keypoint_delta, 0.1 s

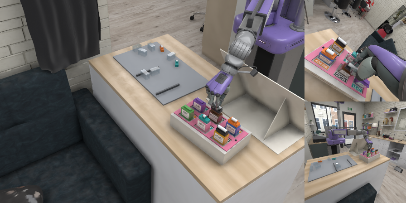R 266 837 947, 0 100 0, -72 1 -69, 7, tips 15 36 121, 24 59 122, 6 58 122, -8 29 64, -17 31 56. Base. Camera 1869, 1 65 76, 100 -1 0

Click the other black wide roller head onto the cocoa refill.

R500505499495501497506501507t500510496i499496499m500493497r500500500l501500501 B500500500
